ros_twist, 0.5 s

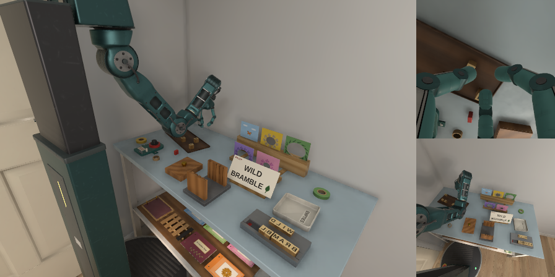R 526 -3 116, 4 5 -100, -39 -92 -6, 28, tips 0 -22 152, 19 11 152, -19 11 152. Camera -330 -689 538, 72 55 -42, 62 -79 2

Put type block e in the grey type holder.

twist: {linear: {x: 0.007, y: 0.262, z: -0.048}, angular: {x: -0.04, y: -0.09, z: 0.99}}
gripper: {position: 0.028}
thumb: {thumb_x: 0.000, thumb_y: 0.000, thumb_z: 0.000}
index: {index_x: 0.000, index_y: 0.000, index_z: 0.000}
middle: {middle_x: 0.000, middle_y: 0.000, middle_z: 0.000}
